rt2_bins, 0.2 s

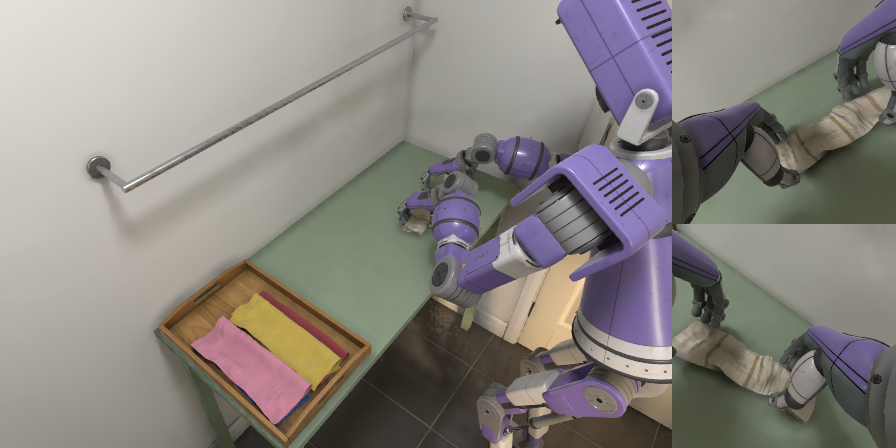R 565 -86 42, 0 9 -100, 93 36 3, 50, tips 15 14 125, 21 79 125, 4 79 125, -12 79 121. L 508 44 42, 6 -7 -100, -93 -36 -4, 54, tips 15 -12 125, 21 -81 125, 4 -81 125, -12 -82 122. Base. Camera -184 840 972, 60 -43 -68, -59 -80 -2

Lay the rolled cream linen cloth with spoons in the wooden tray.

0 128 128 118 127 129 128 121 128 128 128 128 128 128 128 128 128 128 128 128 128 128 119 127 129 128 113 128 128 128 128 128 128 128 128 128 128 128 128 128 128 128
